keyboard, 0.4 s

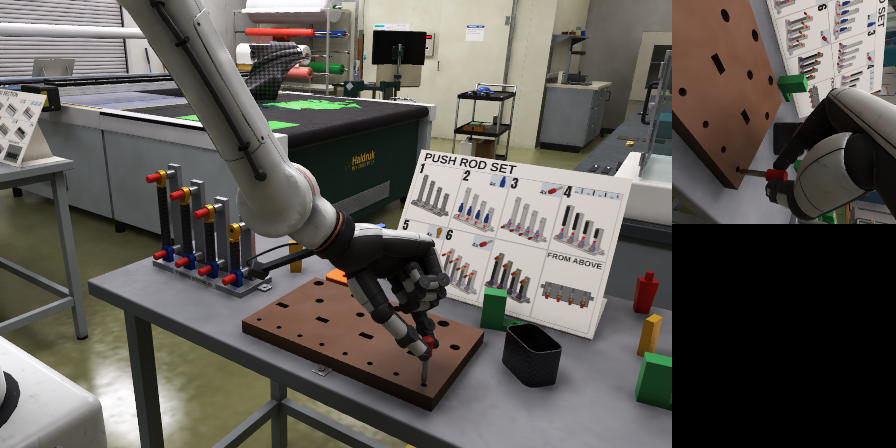R 134 390 627, 54 76 -36, 55 0 84, 2, tips 20 48 177, 23 79 178, 9 63 90, -14 59 80, -31 59 73. Base. Camera 462, 1 33 94, 100 -2 0

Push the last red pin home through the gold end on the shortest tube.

> a1 r26 x2 middle 0 1 -1 little -1 1 -1
